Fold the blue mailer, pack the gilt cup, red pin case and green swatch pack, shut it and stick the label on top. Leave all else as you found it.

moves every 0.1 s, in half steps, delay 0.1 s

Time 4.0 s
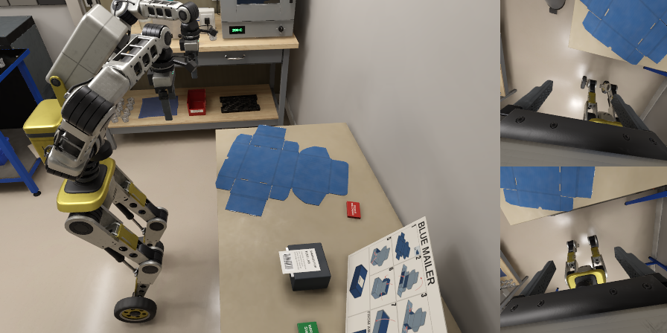C542 R441625463500600500509500400110e416584397 L447637551500600500509500400110e382589580

R500478500e502468498 L500476500e500468502
R500488500e500482498 L500486500e500484502
hold
hold
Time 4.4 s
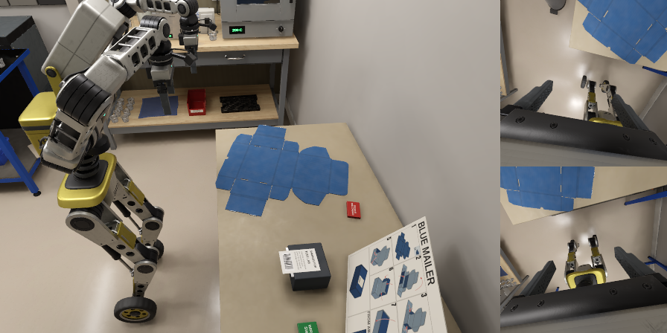C542 R441622463500600500509500400110e417580396 L447634551500600500509500400110e382585581

hold
L500498502
L498498508500498500500
L496498514500494498500
L492496520500492498500
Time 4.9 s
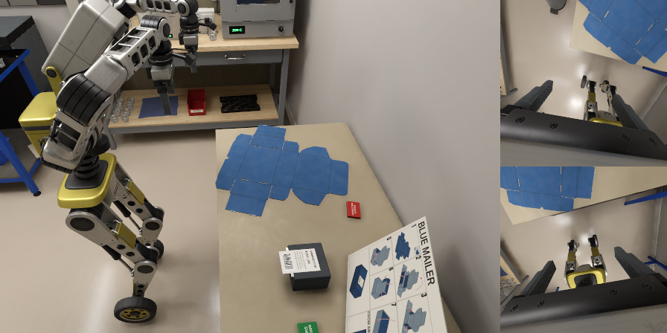C542 R441622463500600500509500400110e417580396 L447634553500600500511500401110e381585581

L487496528500490498500e476500510
L485496534498488496500e468502509
L483496538498484496500e464506513
L479498544496482496500e462512517
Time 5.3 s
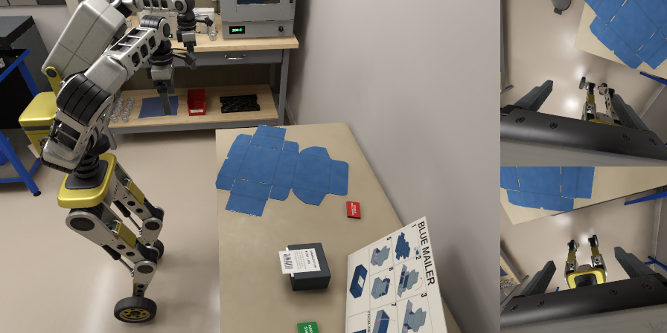C542 R441622463500600500509500400110e417580396 L444633560503600499520498402110e375586584

L477500548496482496500e458514519
L473504547496482496500e456518521
L471506547494480496500e454522523
L469512547490478496500e452528523
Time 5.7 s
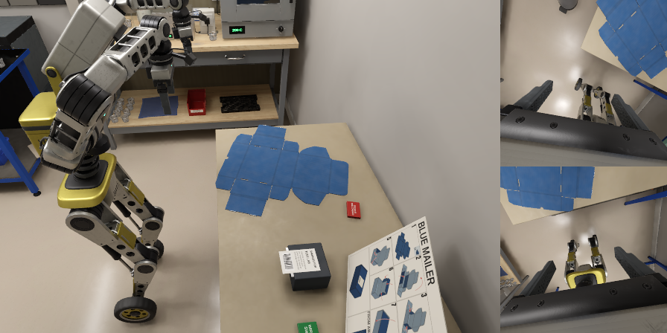C542 R441622463500600500509500400110e417580396 L438634570507600496534494406110e365590588

L467518545490478496500e452534523
L467524539488480496500e455542525
L469528533486482498500e459546525
L471534525484484500500e464550523
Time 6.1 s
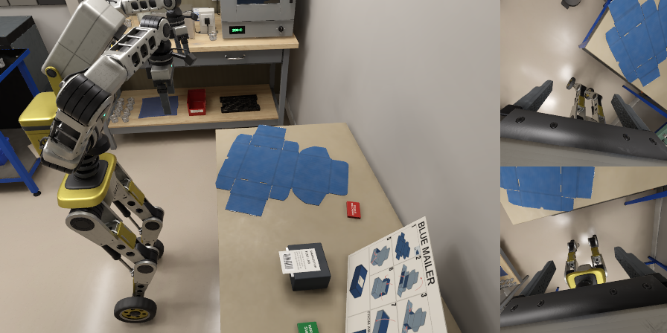C542 R441622463500600500509500400110e417580396 L431640579512598486548482414110e355599594

L476540518484486500500
L480544506482488500500
L486546496482492500500e484566524
L494548486482496500500e494566522
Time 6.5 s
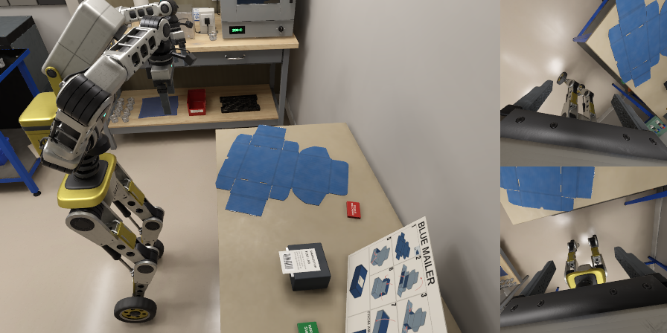C542 R441622463500600500509500400110e417580396 L427649579514596474554471421110e350612599

L500548476482500502500e504566520
L505544466484502502500e514562516
L509540456486506502500e522560514
L513538448486510502500e532554513
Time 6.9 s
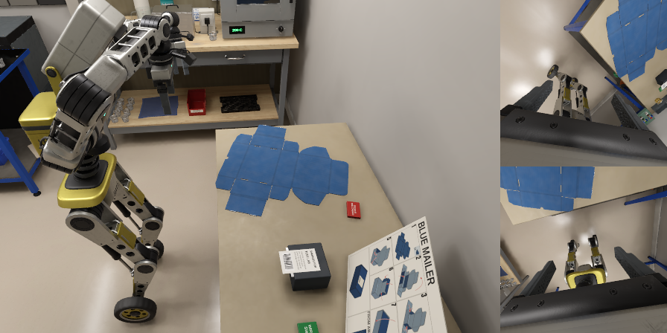C542 R441622463500600500509500400110e417580396 L428657573513592464553463424110e352626603

L517532442488512502500e542550513
L517526436492514502500
L517520434496518502500
Re500500498 L513518432500520502500e556526501
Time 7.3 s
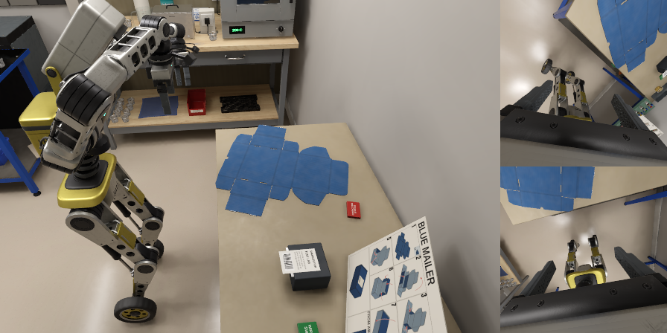C542 R441622463500600500509500400110e417580396 L432663560507590457545459421110e362635604

L513514434504520500500e556514501
Re502500500 L511508434506520500500e558502495
L507506438508520500500e560496495
Re500502500 L505504446512518498500e554488491
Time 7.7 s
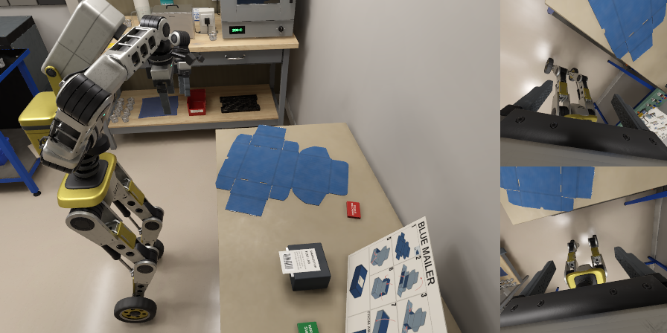C542 R441622463500600500509500400110e417580396 L434666545500592461532463412110e375637603

Re500502502 L503504452514518498500e552480489
L501502460516516498500e548476487
L499500466516516498500e542472487
L499500472518514498500e538468487
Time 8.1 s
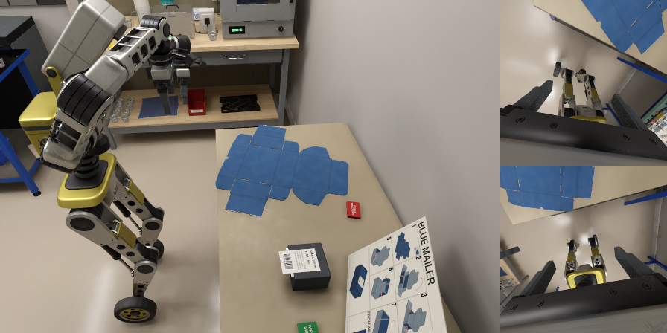C542 R441622463500600500509500400110e417580396 L434666537497596472521473406110e385632601

L498500478518512496500e534466485
L498502484518510496500e528466485
L498502488518508496500e524464484
L498500492516506496500e518468486
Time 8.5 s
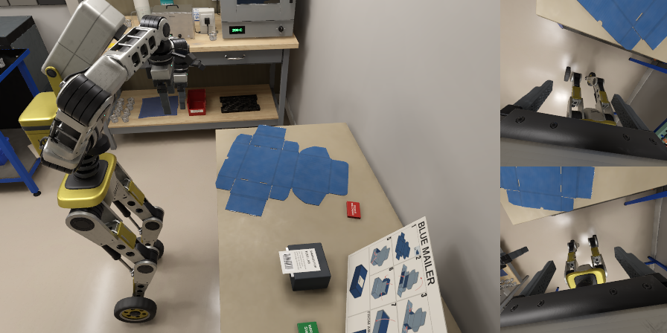C542 R441622463500600500509500400110e417580396 L434666533498599487513488402110e392624598

L498498496514506498500e514470488
L498498498514504498500
L498498500512504498500e510478490
L498500500510502498500
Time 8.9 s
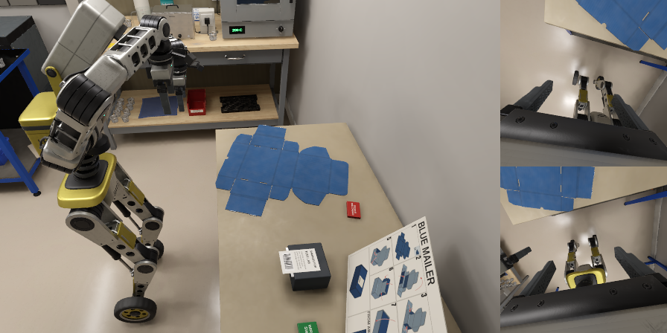C542 R441622463500600500509500400110e417580396 L433666533499600496510496401110e395619595

L500500502508502498500e502484496
L500500502
L500500500502500498500
hold
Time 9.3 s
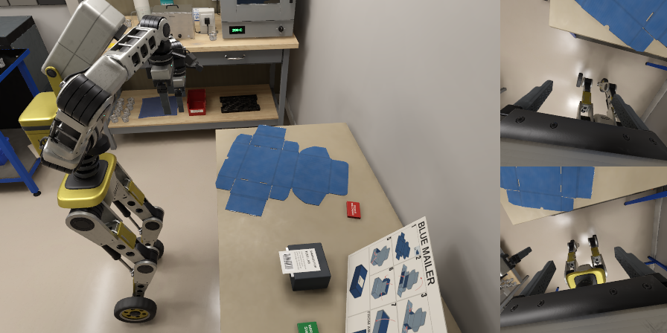C542 R441622463500600500509500400110e417580396 L433666533500600500509500400110e395617594

hold
hold
R500500502
R498502506504502502500
R494502514508506504500
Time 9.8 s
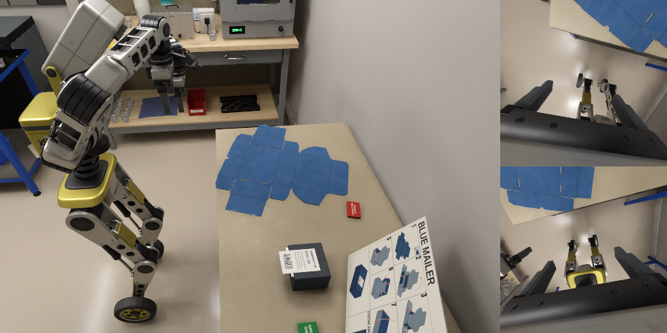C542 R441622464500600501508501400110e417580396 L433666533500600500509500400110e395617594

R488504522514510508500
R483504530520514512500e500504492
R481502538524518514500e500504490
R477498546528524519500e502506490
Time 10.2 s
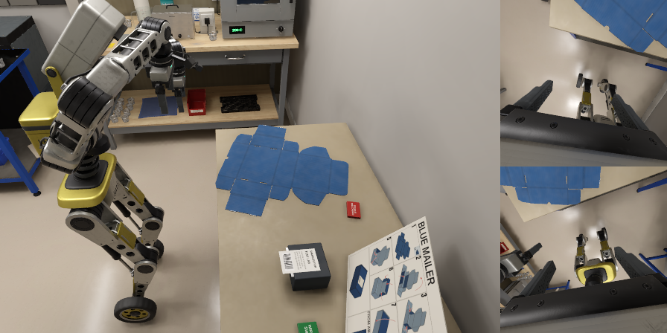C542 R437623470493599515498515401110e417581395 L433666533500600500509500400110e395617594

R473494553532530525500e506510488
R471486557535534531500e506514484
R469476563537538537500e506514482
R471466565539544545500e506516482
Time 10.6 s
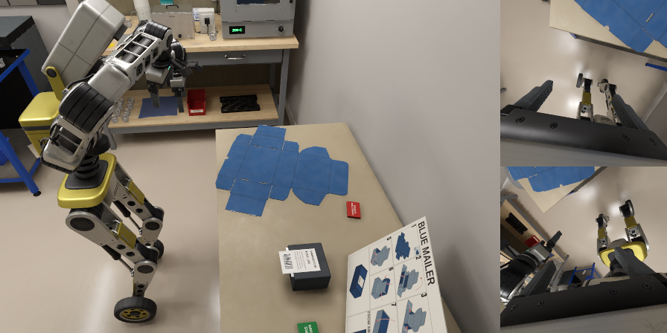C542 R431620482479588542469535412110e419583392 L433666533500600500509500400110e395617594

R477456568541548553500e506516480
R483444566541552561500
R495430560541556571500
R507422552538558579500
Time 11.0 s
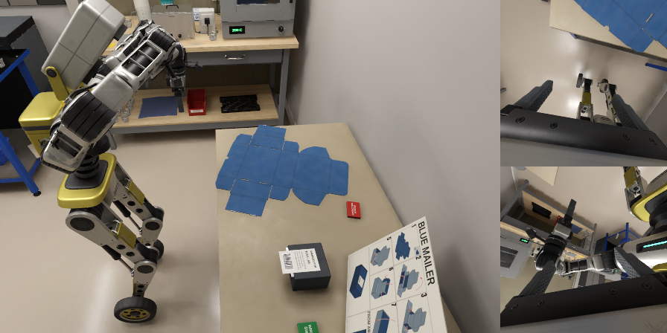C542 R428608496469559575424532443110e420587388 L433666533500600500509500400110e395617594

R525418545536560587500
R545418533536560595500
R566420519536560603500
R584432504536560609500
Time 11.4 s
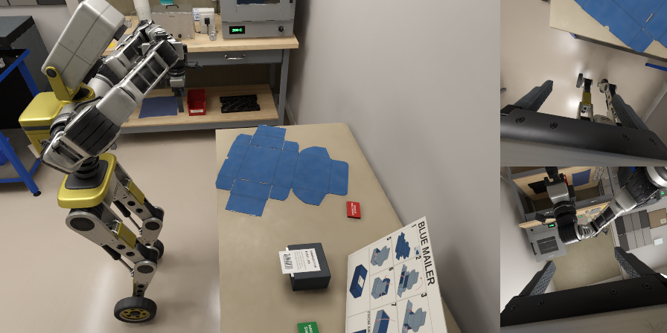C542 R439589503486512598406469490110e422592383 L433666533500600500509500400110e395617594

R598448488534558615500
R613470472534556619500
R621496458534556621500
R621526446534556621500
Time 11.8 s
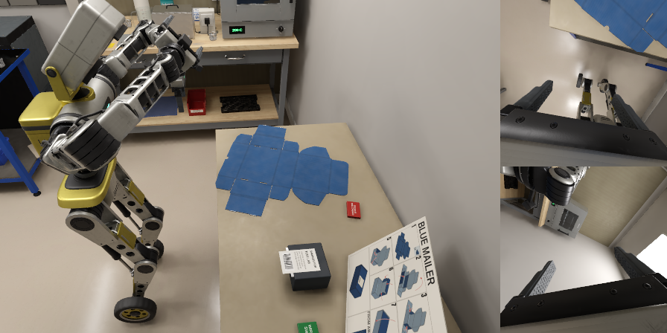C542 R460584498522493597454411504110e422597378 L433666533500600500509500400110e395617594

R613554436534558621500
R600580426534558619500
R582604420532558617500
R562620413528560613500
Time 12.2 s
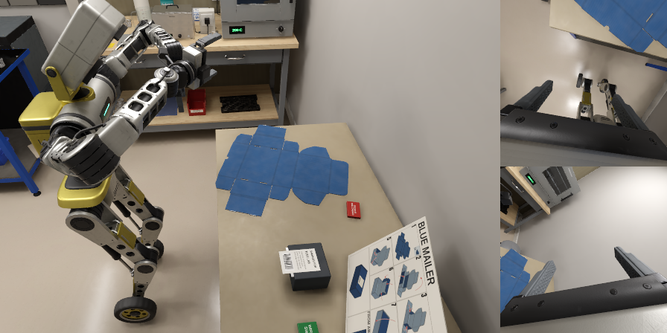C542 R483604480564513575546414476110e421603373 L433666533500600500509500400110e395617594

R536632413524560609500
R510636412522562602500
R486636414516562596500e496524482
R464630415510560590500e496524484
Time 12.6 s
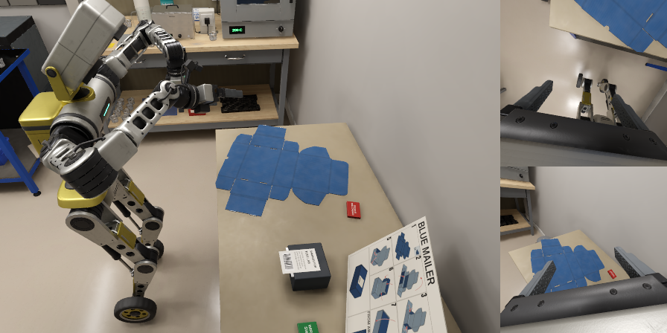C542 R483633462567555549572468438110e420608368 L433666533500600500509500400110e395617594

R446620419504558584500e496520486
R434606423498556576500e494514488
R423592428495552568500e494516488
R419576434491548562500e496516490
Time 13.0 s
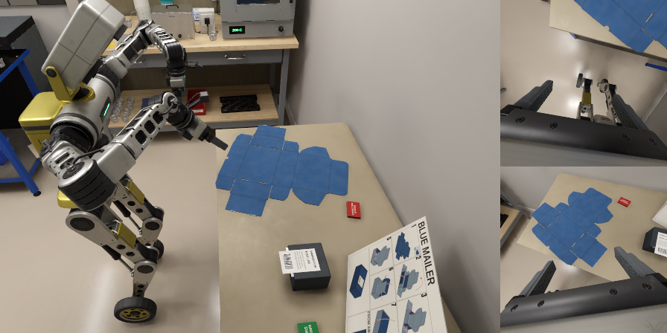C542 R470652447547584529552500415110e418612365 L433666533500600500509500400110e395617594

R421560438489542556500e496514492
R425546444487538548500e496510494
R429534453485532542500e496508494
R437526459485526536500e498508496
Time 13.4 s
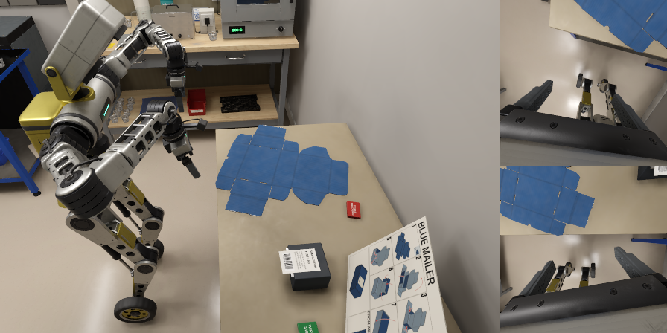C542 R454663435519598511524506403110e417615362 L433666533500600500509500400110e395617594

R447518465485522528500e498506496
R459512473488516522500e500504498
R468506479492512516500
R480504488494508510500
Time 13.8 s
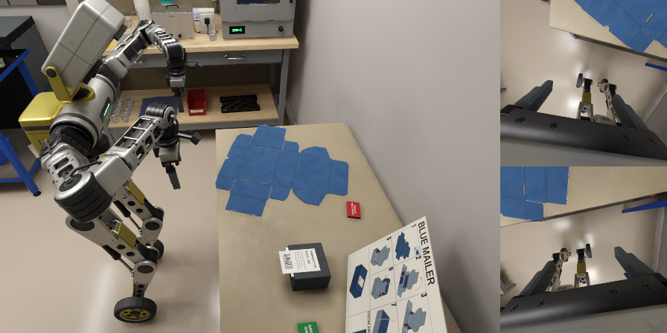C542 R444666429502600501511501401110e416616362 L433666533500600500509500400110e395617594

R490502494496504506500
hold
hold
hold
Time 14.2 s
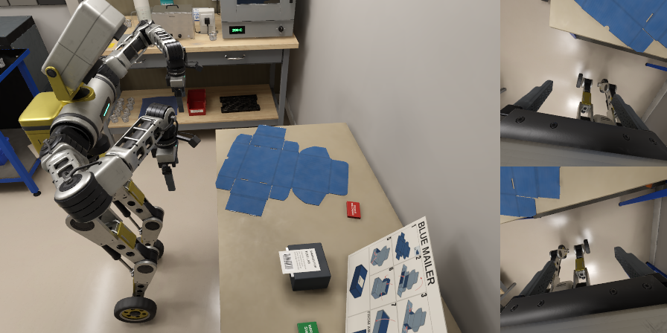C542 R443666428500600500509500400110e417616362 L433666533500600500509500400110e395617594

B500500493
B500500480
R500500498 B500500465
B500500452
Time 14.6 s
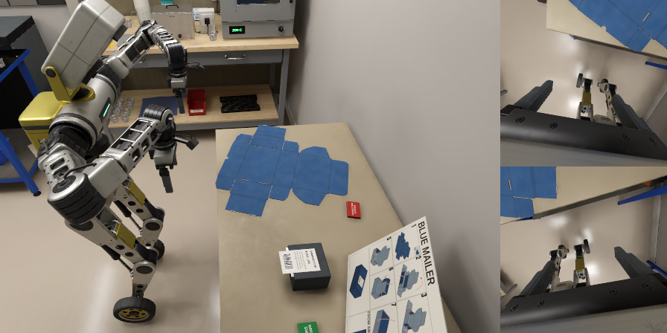C542 R440666424500600500504500400110e411616359 L437666529500600500504500400110e402617592

L500498498500502500500 B500500440
R500500498 B500500432
L502500498 B500500428
B500500428
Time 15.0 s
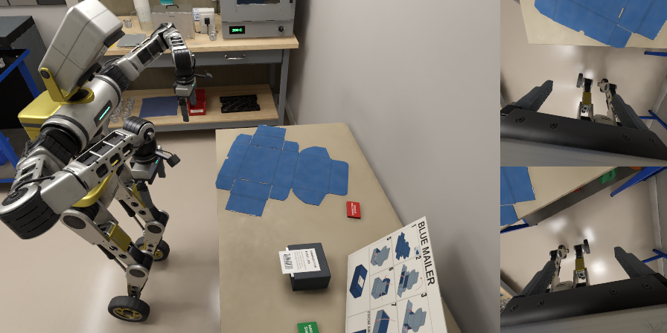C542 R427666406500600500482500402110e387616350 L447666509500600500481500402110e424617581

B500500430
B500500436
B500500445
B500500457
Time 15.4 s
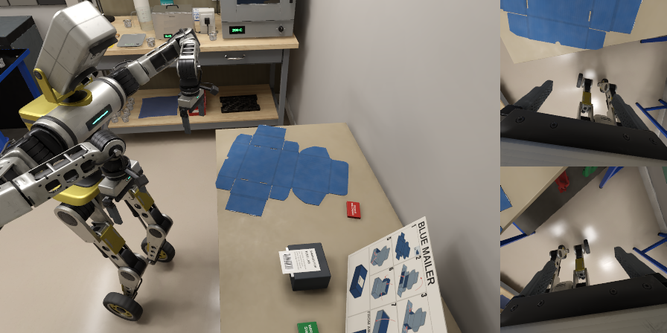C542 R414666394500600500464500407110e363616346 L452666492500600500464500407110e443617566

L499500503 B500500471
R501500502 B500500487
R502500504 L499500503500498500500 B506500497
L501500502 B519500501
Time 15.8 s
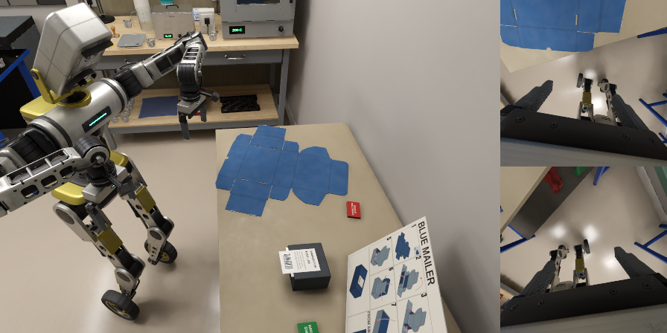C542 R411666392500600500461500408110e357616346 L453666489500600500461500408110e449617561

B535500501
B548500500
B555500500
R502500499 B557500500
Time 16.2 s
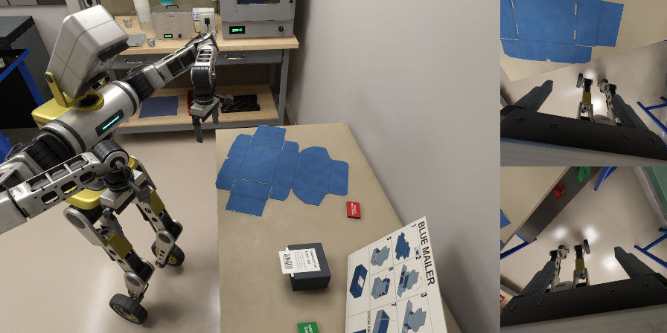C542 R432666384500600500461500408110e374616339 L473666481500600500461500408110e465617554

B554500500
B545500500
B532500500
B517500500
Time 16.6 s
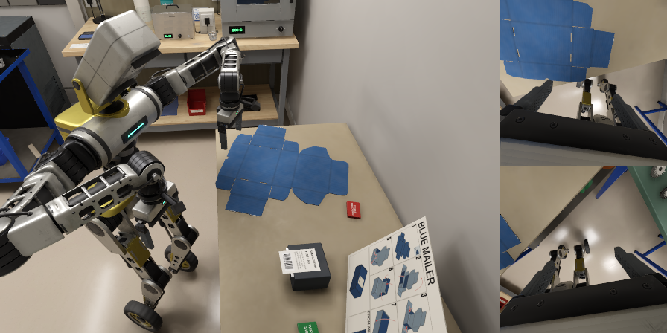C542 R449666377499600500461500408110e393616331 L490666473500600500461500408110e483617546

B504500504
B499500515
B498500531
R503500501 L501500502 B500500546
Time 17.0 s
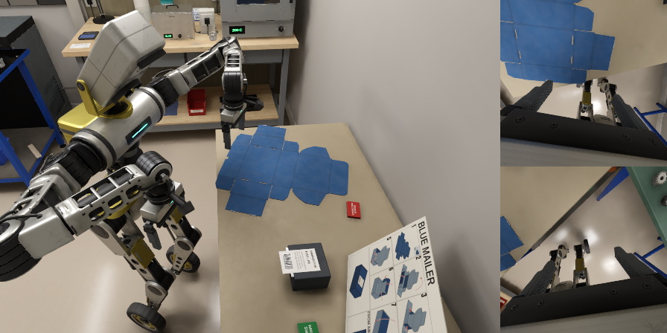C542 R451666380500600500465500406110e399616331 L488666478500600500465500406110e480617550

B500500557
L499500503 B501500566
B501500571
R501500502 B501500573
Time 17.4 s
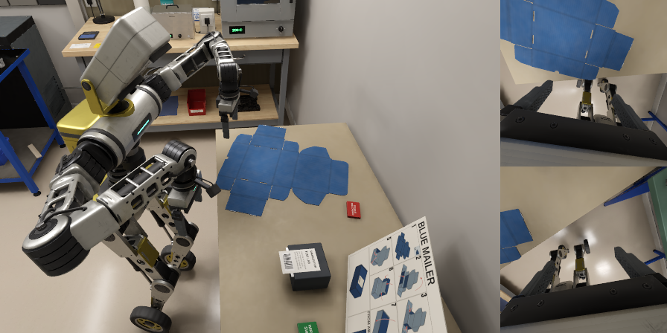C542 R465666392500600500483500401110e423616334 L483666496500600500484500401110e461617565

B500500570
R500500500 B500500565
B500500556
B500500544
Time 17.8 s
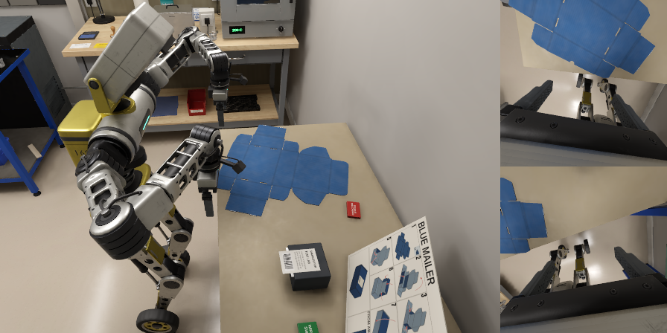C542 R478666409500600499504499400110e446616343 L473666514500600500505500400110e439617576

R500500498 B500500529
B500500513
R498500498 L502500498
hold
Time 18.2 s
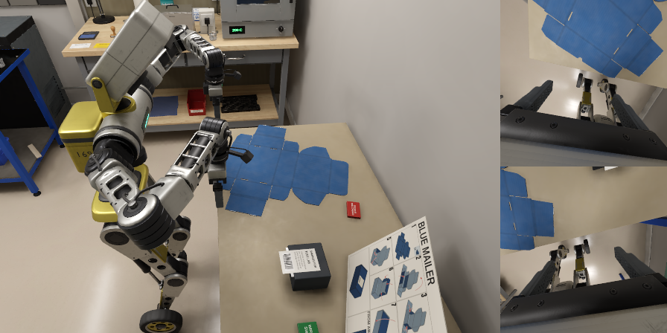C542 R479666412500600499508500400110e452616346 L471666517500600500508500400110e433617578

hold
hold
R508538502500500500460 L508540500500500500460
R516578504500500500460 L516578498500500500460
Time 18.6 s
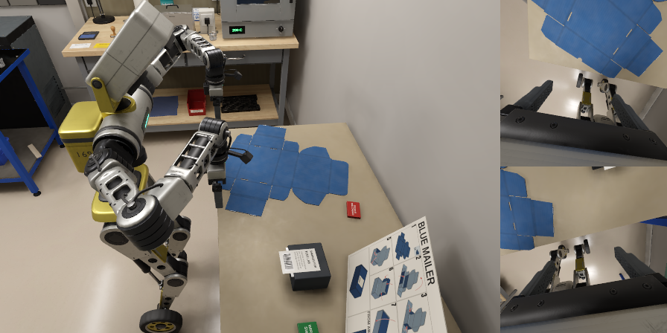C542 R480672412500600500508500400090e453617346 L472672516500600500508500400093e434618578

R520598506500500500460 L522596496500500500460
R520594506500500500485 L522594496500500500482
R518594504e520530510 L518594498e524528492
R518588504e518524508 L516588498
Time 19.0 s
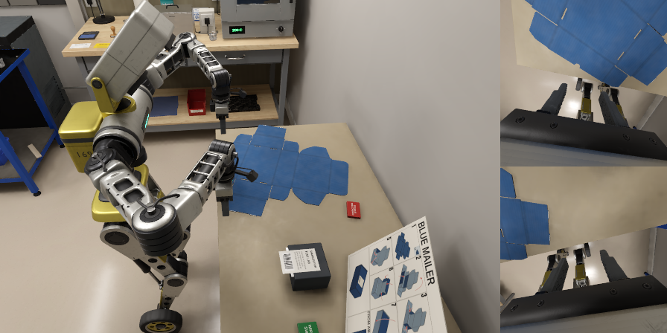C542 R484692413499600499508499400060e458624347 L476692516499600500508500400060e439625577

R510554502 L512554498
R504518502 L504518500
hold
hold
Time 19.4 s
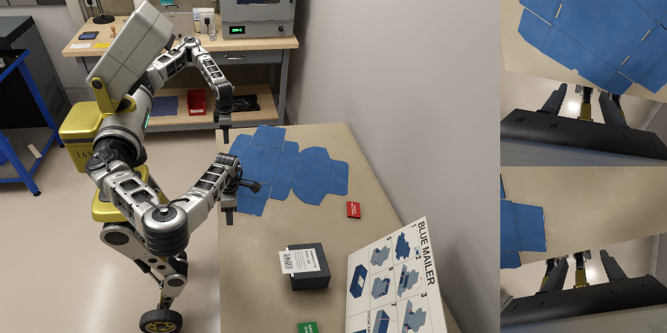C542 R485697414500600499508499400060e459626349 L477697516500600500508500400060e441627576

B500500501
B500500511
B500500526
L500500502 B500500538
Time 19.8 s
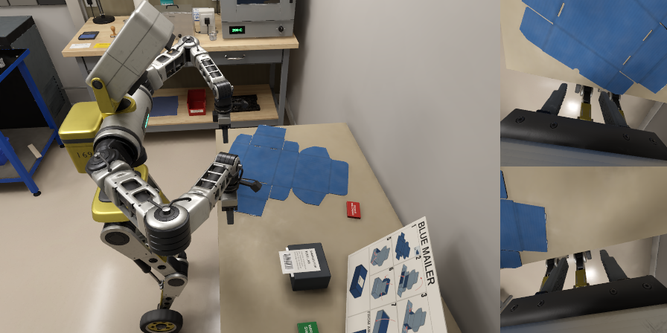C542 R487697417500600500511500401060e463626351 L475696518500600500512500401060e436627578

R500500502 B500500536
B500500523
hold
hold
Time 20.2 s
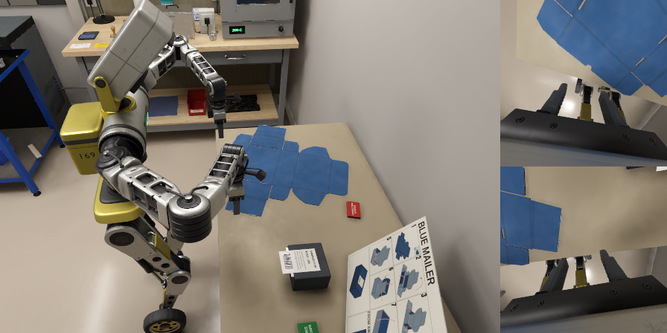C542 R490697424500600499519499402060e471626356 L470697525500600500519500402060e427627581

R500500498
hold
hold
R501502506500496500460 L508502503500502500460
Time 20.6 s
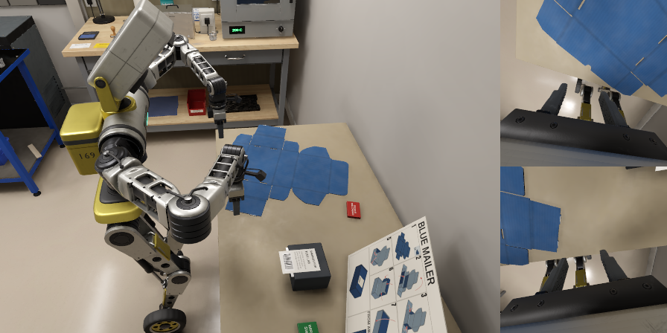C542 R489697423500600499518499402060e470626356 L470697524500600500519500402060e428627581

R512516538500476500460 L542516521502510496460
R522532571500452500460 L582530542505518491460
R528538590500440500480 L601540552505522489500
R530538592500438500500 L605538552505524489500e532514484
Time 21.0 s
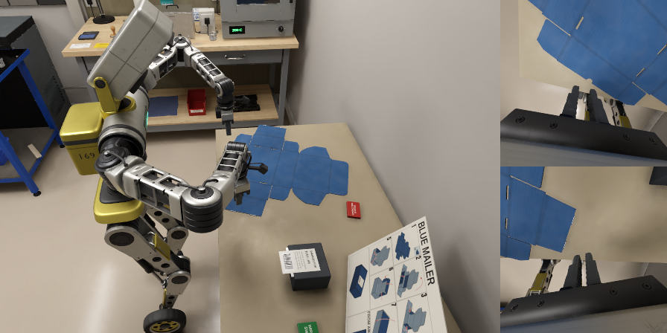C542 R493702436500600499546499411000e479628368 L485702532505600502508502400000e431630579

R528538590502440500500 L603536550507526489500e535510480
R528540590502440500500 L603538550508526487500e535516478
R528540590502440500500e530522592 L605538550506524487500e537522474
R528536592502438498500 L605536552506524487500e542524471
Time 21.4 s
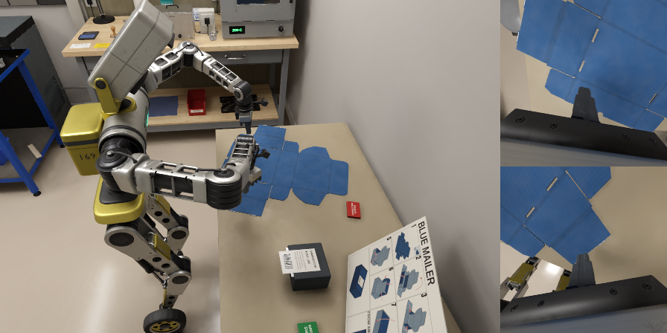C542 R500711458499600500583500444000e488633388 L509711544515599505488507401000e440633574

R528536592502438498500 L605536550506524487500
R525538583500444498500 L597536547507522489500
R516524552500464498500 L561522529505514493500
L523508511
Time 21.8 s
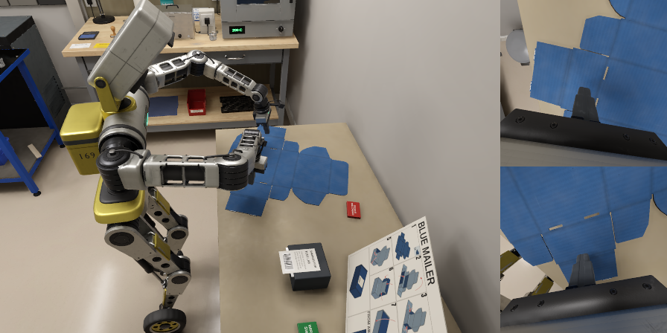C542 R504718472500600499597500475000e490639405 L525717552521598506476511404000e448640567

R502498500
L500498498500500498500
hold
hold
